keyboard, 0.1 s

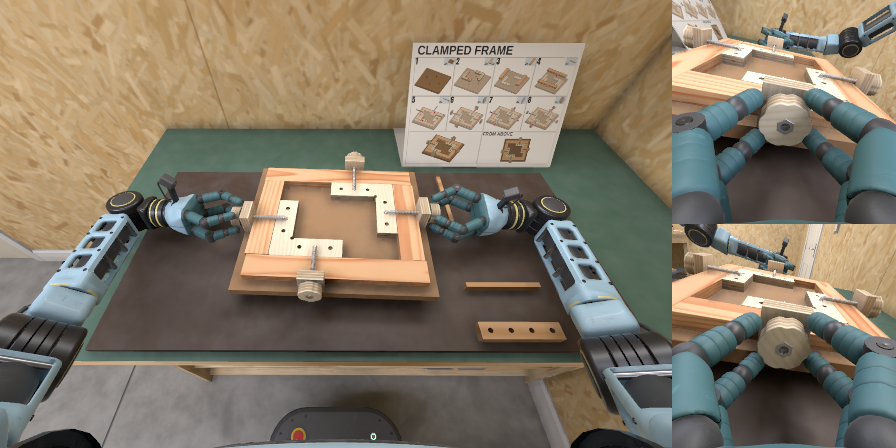R 212 446 376, -100 0 4, 4 -19 98, 33, tips 19 -24 131, 19 25 131, -19 25 131, -19 -24 131. L -210 446 369, 100 0 -5, -5 -20 -98, 30, tips 19 23 130, 19 -23 131, -19 -23 130, -19 23 131. Base. Head 0 52. Camera 529, 0 79 61, 100 0 0

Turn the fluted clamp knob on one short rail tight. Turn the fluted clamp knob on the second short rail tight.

R> i13 l1 x1 L> k12 middle 0 -1 1
